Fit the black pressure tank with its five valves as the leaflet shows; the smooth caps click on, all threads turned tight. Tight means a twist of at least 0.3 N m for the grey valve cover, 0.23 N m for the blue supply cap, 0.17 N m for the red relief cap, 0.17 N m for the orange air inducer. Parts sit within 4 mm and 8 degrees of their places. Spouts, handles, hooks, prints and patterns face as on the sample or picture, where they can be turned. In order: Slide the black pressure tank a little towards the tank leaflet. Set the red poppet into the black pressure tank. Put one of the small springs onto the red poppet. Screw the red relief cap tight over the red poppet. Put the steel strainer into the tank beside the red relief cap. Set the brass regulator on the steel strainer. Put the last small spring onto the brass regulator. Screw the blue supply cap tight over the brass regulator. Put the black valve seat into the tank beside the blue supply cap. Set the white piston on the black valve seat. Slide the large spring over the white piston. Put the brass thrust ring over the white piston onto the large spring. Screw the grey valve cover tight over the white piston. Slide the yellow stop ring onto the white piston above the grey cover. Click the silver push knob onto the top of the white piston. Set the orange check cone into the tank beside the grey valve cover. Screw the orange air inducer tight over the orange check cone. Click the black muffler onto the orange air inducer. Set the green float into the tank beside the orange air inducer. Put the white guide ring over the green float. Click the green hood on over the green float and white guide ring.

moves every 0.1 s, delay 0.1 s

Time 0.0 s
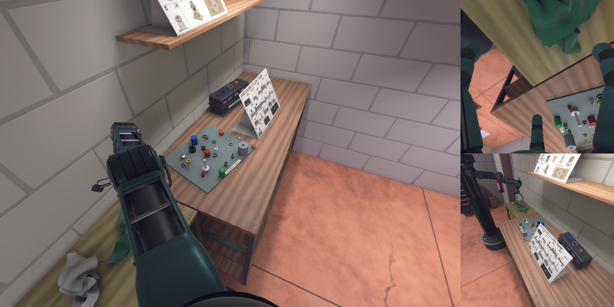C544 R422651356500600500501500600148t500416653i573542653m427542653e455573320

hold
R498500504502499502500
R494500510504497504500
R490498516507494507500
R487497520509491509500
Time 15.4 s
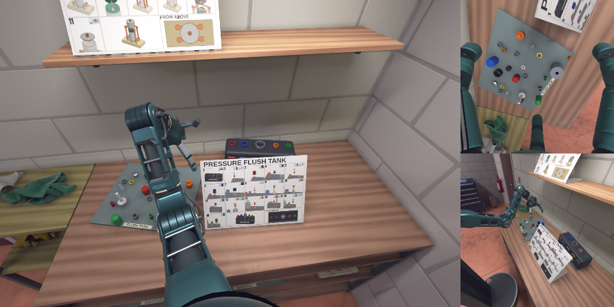C544 R454622380502599514484514402148t500416653i573542653m427542653e470613311

B505502535
B504502529
B503501521
R501500500 B502501512
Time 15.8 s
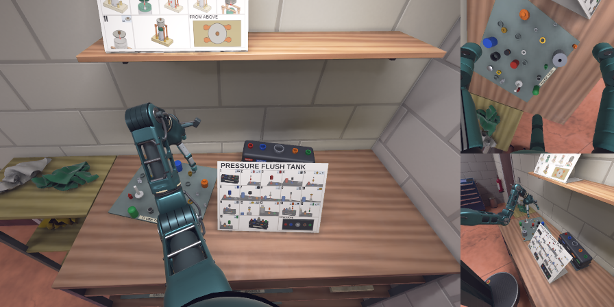C544 R454622380502599514484514402148t500416653i573542653m427542653e470613311

R502500501
hold
hold
R500499499
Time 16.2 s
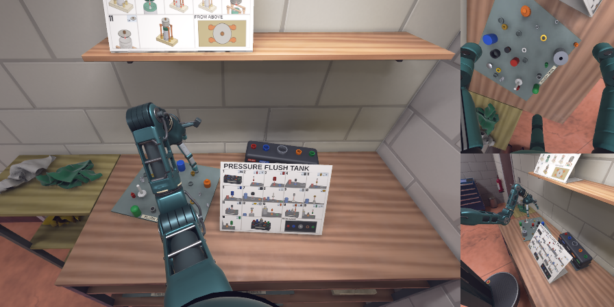C544 R454622380502599514484514402148t500416653i573542653m427542653e470613311

hold
hold
hold
hold
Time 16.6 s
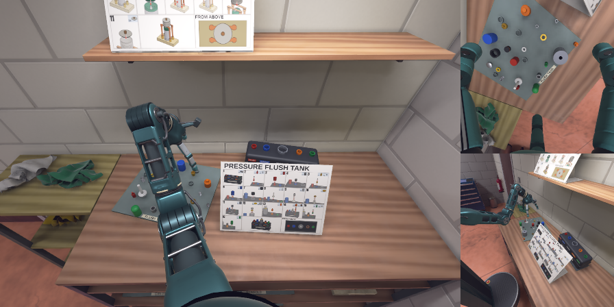C544 R454622380502599514484514402148t500416653i573542653m427542653e470613311

hold
B503500500
B512500500
B523500498
B526500494
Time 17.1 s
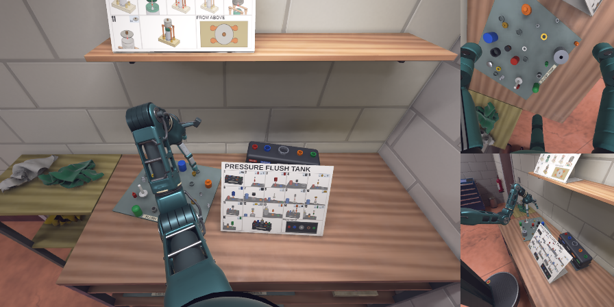C544 R454621380502599514484514402148t500416653i573542653m427542653e470613312

B517500490
hold
hold
hold
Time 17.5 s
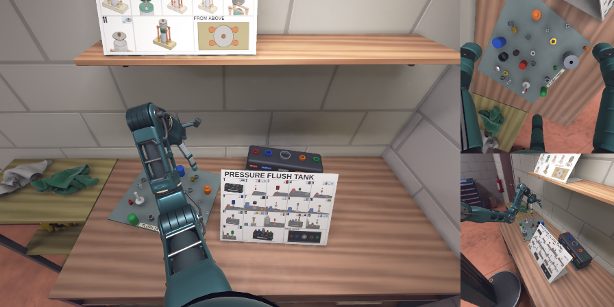C544 R454623379502599513484513402148t500416653i573542653m427542653e470613308

hold
hold
hold
hold
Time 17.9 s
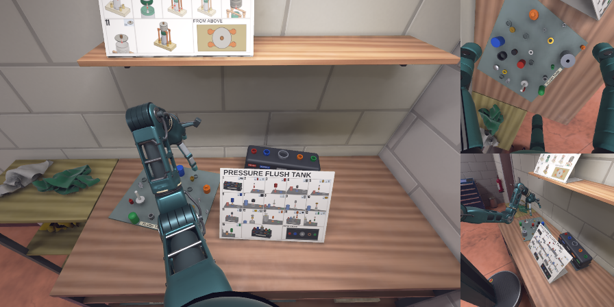C544 R454621380502599514484514402148t500416653i573542653m427542653e470613312

hold
hold
hold
R500501501
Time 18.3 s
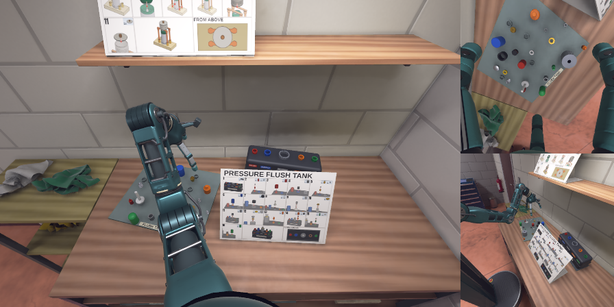C544 R454622380502599514484514402148t500416653i573542653m427542653e470613311

R500506502e500505500
R500512501e500511500
R500518500e500518500
R500523499e500522499
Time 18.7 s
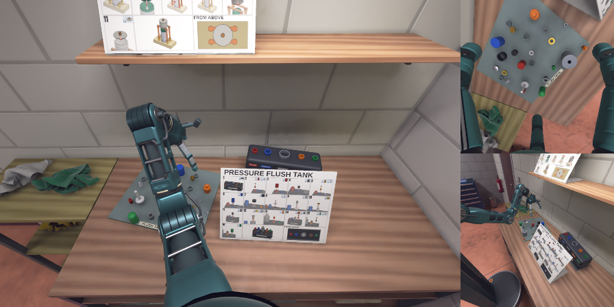C544 R454622380502599514484514402148t500416653i573542653m427542653e470613311

R500527499e501525498
R500525500e501523499
R500522501e500521500
R500520500e500520500
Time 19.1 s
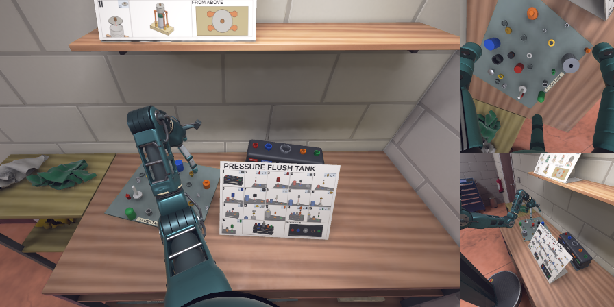C544 R454624380502599514484514402148t500416653i573542653m427542653e470614310

R500518500e500519501
R500518499e500520501
R500521500e500521500
R500521500e500521500
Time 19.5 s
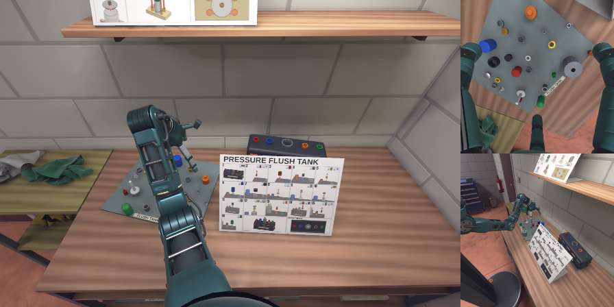C544 R454623380502599514484514402148t500416653i573542653m427542653e470615311

R500521500e500521500
R500520500e500521500
R500519500e500520501
R500515500e499517503
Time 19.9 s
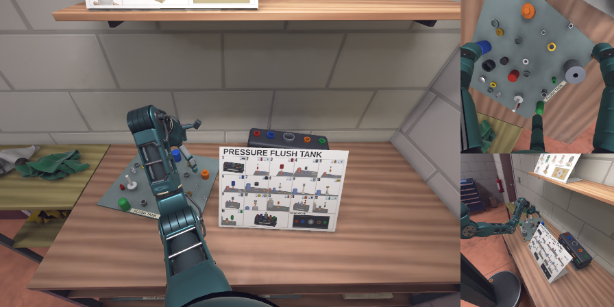C544 R454624380502599514484514402148t500416653i573542653m427542653e470614310

R500508500e499511502
hold
hold
hold
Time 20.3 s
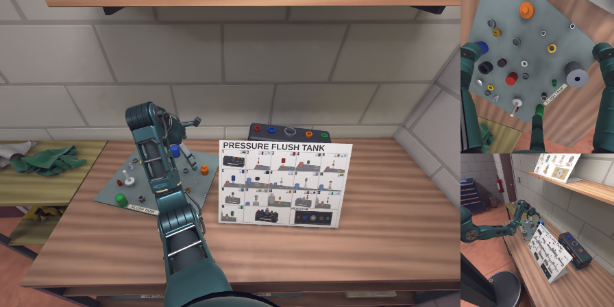C544 R454621380502599514484514402148t500416653i573542653m427542653e470613311

hold
R501501502
R505501511t500505500i496498500m504498500
R510500522500501500500
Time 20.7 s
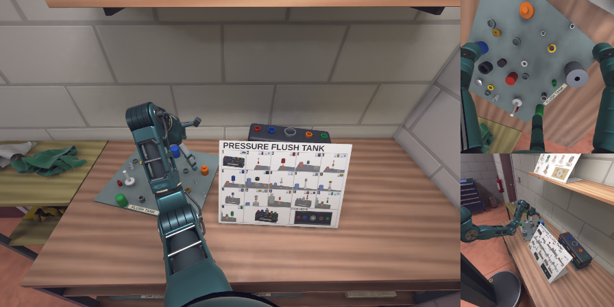C544 R454622380502599514484514402148t500416653i573542653m427542653e470613311

R518499534501503500500t500504500i496498500m504498500
R524500541501503500500t500502501i497498501m503498501
R531500542501503500500t500514503i481489504m519489504
R536500541502503500500t500502500i499500500m501500500
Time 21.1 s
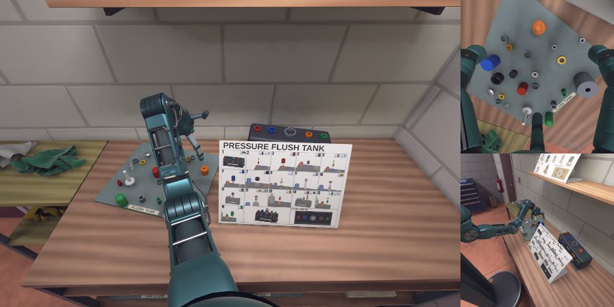C544 R461622393503599514481514403141t500421653i568539653m432539653e474606317

R540501538502503500500t500511502i484491502m516491502
R543502534502503500500t500494498i508505497m492505497
R545503530502503500500
R547504528502503499500
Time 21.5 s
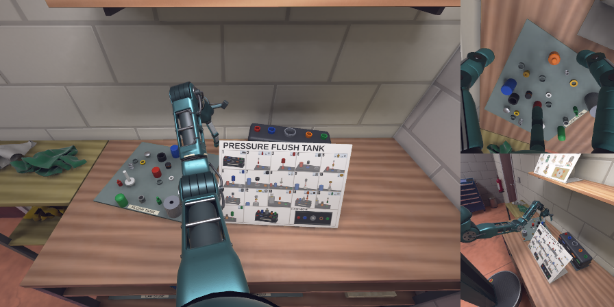C544 R480622410504599515476516404123t500428654i559534655m441534655e486595326

R549505524502503499500
R550507521502504500500
R551510517502504500500
R551512514502503499500
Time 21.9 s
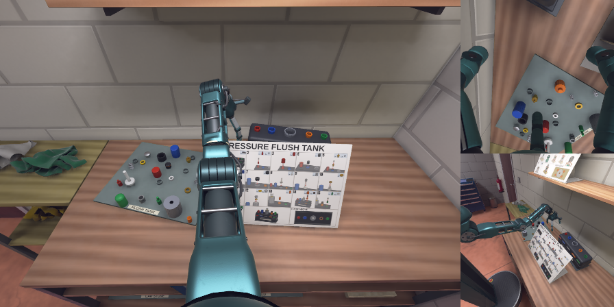C544 R501625420505598517471517406137t500423653i566538653m434538653e497587330

R550515509502503499500
R547516506502504500500
R538517502502504500500
R526513500
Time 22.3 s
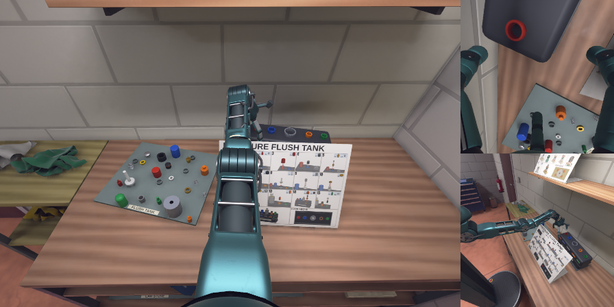C544 R519631423506598518467519407137t500423653i566538653m434538653e505583330

R513509499501501499500
hold
hold
hold
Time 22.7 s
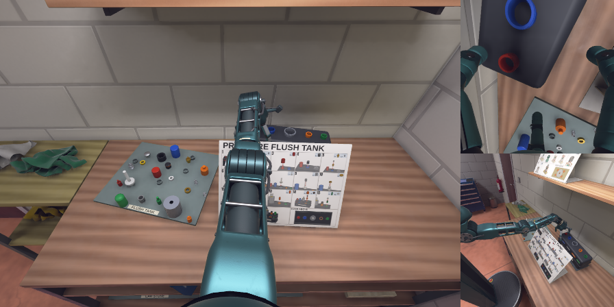C544 R526634423507598520465521409137t500423653i566538653m434538653e508584330

R498503498499500500500
R496506496
R496508497499500501500
R498508499499500501500
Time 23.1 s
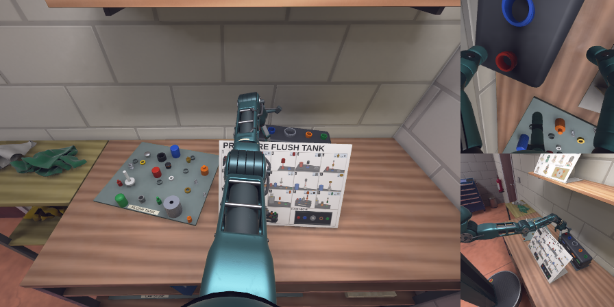C544 R525635422507598519465520408137t500423653i566538653m434538653e508586329

R500506499499500500500
R500505499
R499503498
R499500496499500501500
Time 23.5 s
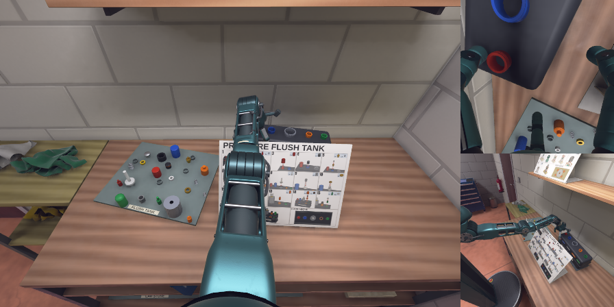C544 R525638421507598518465519408137t500423653i566538653m434538653e508586329

R498497495498500501500
R498496494498500501500
R497494493498500501500
R497494491497500501500t500504501
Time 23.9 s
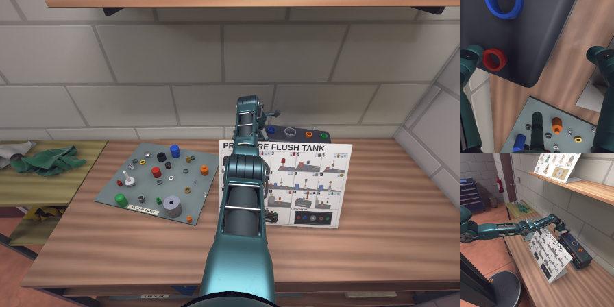C544 R524638420506599516465517408139t500419652i566538653m434538653e507588328

R497493489t500507502
R496494487498500501500t500510502
R496495486497500501500t500512503
R496496485496501501500t500515503
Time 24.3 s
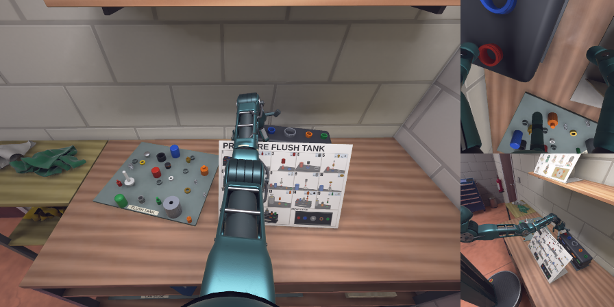C544 R523636416504599512465513407143t500414650i566538653m434538653e507591327

R496500487496501501500t500513503
R497502491496500501500t500506501
R498503494
hold
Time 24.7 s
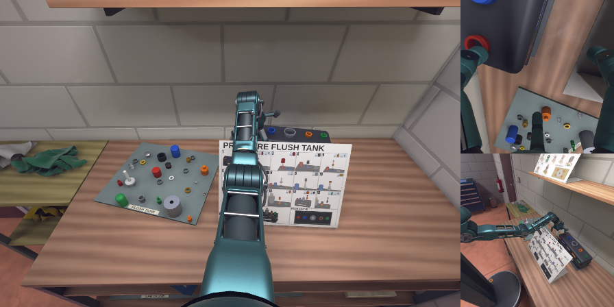C544 R522634412503600509465509407137t500423652i566538653m434538653e507594327

hold
hold
R502497501499503503500t500505502
R505491505501506505500
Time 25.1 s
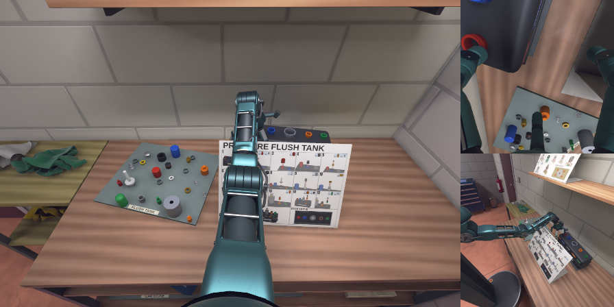C544 R522634412503600508465509407137t500423652i566538653m434538653e507595327

R514491512503509507500
R521494518506512509500t500497499
R527499518508513510500t500495499
R526504516509513509500
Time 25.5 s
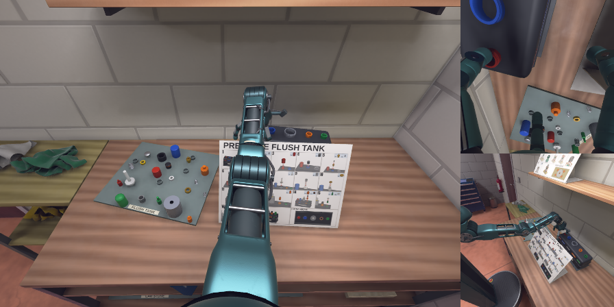C544 R527631416495599513453509412134t500427654i566538653m434538653e511587329

R520509511508511507500
R512512505507509505500
R505513501504505503500
R502512500
